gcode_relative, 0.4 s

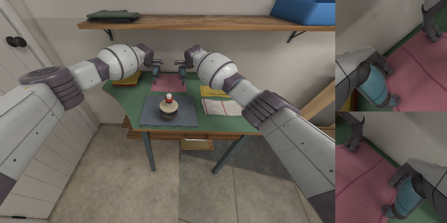R 1047 -78 761, 0 0 -100, 99 15 0, 55, tips 22 21 153, 30 96 155, 6 98 154. L 1055 116 761, 0 1 -100, -99 16 0, 59, tips 21 -19 153, 30 -98 155, 6 -98 155. Base. Head 2 46. Camera 255 3 1240, 69 2 -72, 3 -100 0

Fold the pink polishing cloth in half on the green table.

T1 G91 G1 X0.0 Y0.0 Z0.0 A0.0 B0.0 C0.0 S43.5
T1 M100 (thumb) 0.1 3.4 -0.1
T1 M100 (index) 0.0 -3.6 -0.2
T1 M100 (middle) 0.0 -3.5 -0.3
T2 G91 G1 X0.0 Y0.0 Z0.0 A0.0 B0.0 C0.0 S46.8
T2 M100 (thumb) 0.2 -8.9 -1.0
T2 M100 (index) -0.1 5.7 -1.0
T2 M100 (middle) 0.0 4.1 -1.0
